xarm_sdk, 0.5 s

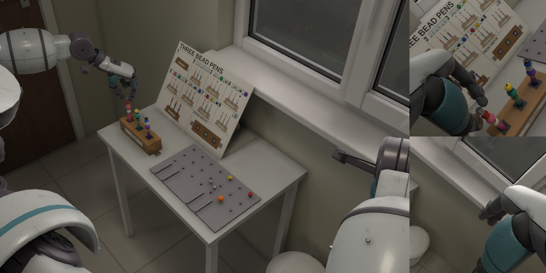R 594 -582 1175, -1 0 -100, 100 0 -1, 119, tips 21 -14 152, 30 130 154, 6 130 155. L 767 390 893, 4 -2 -100, -81 59 -4, 1, tips 13 -42 153, 34 -71 155, 9 -56 87. Base. Camera -16 -640 1823, 57 47 -67, 64 -77 0
right.set_servo_cartesian([594.3, -582.2, 1175.4, -179.5, 0.0, 90.0])
right.set_gripper_position(850)
right.move_thumb(21.3, -13.6, 151.9)
right.move_index(30.0, 129.6, 153.6)
right.move_middle(5.7, 130.3, 154.5)
left.set_servo_cartesian([767.1, 390.2, 892.5, -177.6, 0.4, -126.1])
left.set_gripper_position(8)
left.move_thumb(13.0, -42.1, 153.1)
left.move_index(33.8, -71.0, 154.7)
left.move_middle(8.8, -56.1, 86.7)
base.move(0.0, 0.0, 0.0)

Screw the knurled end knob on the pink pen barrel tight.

right.set_servo_cartesian([593.9, -582.4, 1175.5, -179.5, 0.0, 90.0])
left.set_servo_cartesian([767.2, 390.3, 892.4, -177.6, 0.4, -126.1])
left.set_gripper_position(0)
left.move_thumb(22.9, -52.1, 150.2)
left.move_index(26.0, -59.8, 151.9)
left.move_middle(8.9, -56.1, 86.4)
base.move(-0.1, 0.0, 0.0)
